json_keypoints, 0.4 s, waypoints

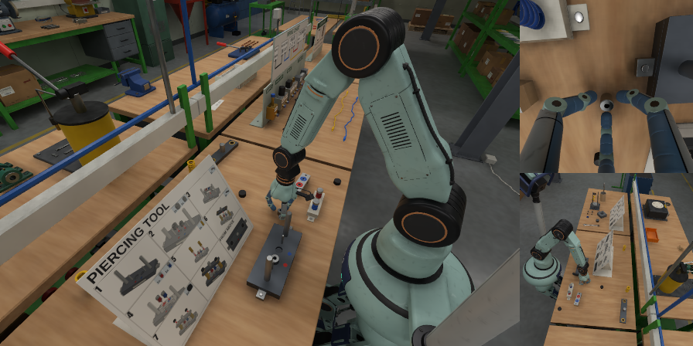R 335 -101 22, 1 0 -100, 58 82 0, 34, tips 0 -24 147, 22 13 147, -22 13 147. Base. Camera 212 471 704, 26 -71 -66, -93 -37 4
{"arm": {"points": [334.4, -100.8, 142.3, 320.0, -123.0, 22.3, 350.9, -79.0, 22.4], "thumb": [0.0, -24.4, 147.0], "index": [21.7, 12.7, 147.0], "middle": [-21.6, 12.6, 146.9]}, "base": [0.0, 0.0, 0.000]}

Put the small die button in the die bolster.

{"arm": {"points": [334.4, -100.7, 142.4, 328.5, -110.9, 22.4, 342.4, -91.1, 22.4], "thumb": [0.0, -14.0, 147.0], "index": [13.2, 7.6, 147.0], "middle": [-12.9, 7.5, 147.0]}, "base": [-0.1, 0.0, 0.000]}
